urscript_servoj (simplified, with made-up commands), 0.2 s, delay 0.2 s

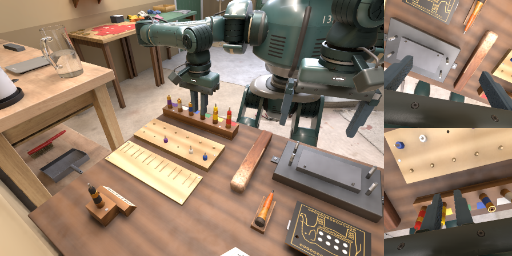R joints 91 65 -83 125 -85 96 73, 363 -250 108, 0 0 -100, -22 -98 0, 20. L joints 106 18 -89 82 -75 98 -114, 479 42 200, 0 0 -100, 0 -100 0, 110. Torso joints 309. Base. Camera 870 -54 455, -72 -32 -61, -37 93 -5
right: servoj([1.5953, 1.1269, -1.4550, 2.1818, -1.4785, 1.6792, 1.2782])
right: rq_move(208)
left: servoj([1.8540, 0.3095, -1.5476, 1.4356, -1.3168, 1.7138, -1.9943])
left: rq_move(0)
set_torso([0.309])
set_base([0.000, 0.000, 0.0000])

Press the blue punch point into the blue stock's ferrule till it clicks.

right: servoj([1.5358, 0.8594, -1.4863, 1.8611, -1.5743, 1.6330, 1.2186])
